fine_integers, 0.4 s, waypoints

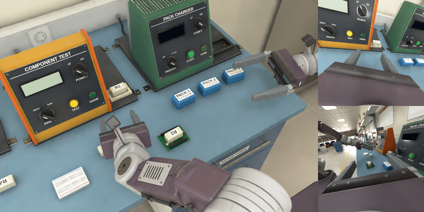R 440 -127 151, 25 97 -7, 97 -25 4, 110. L 534 224 102, 86 -21 -47, -22 -97 3, 71. Camera 48 388 793, 53 -32 -78, -51 -86 0
43964,-12740,15099,-14381,-11567,-13784,11000,53445,22422,10227,25649,-2664,15298,7099

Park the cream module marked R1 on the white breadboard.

44010,-12777,15061,-14365,-11577,-13784,11000,61176,15360,7937,28062,-185,13980,6099
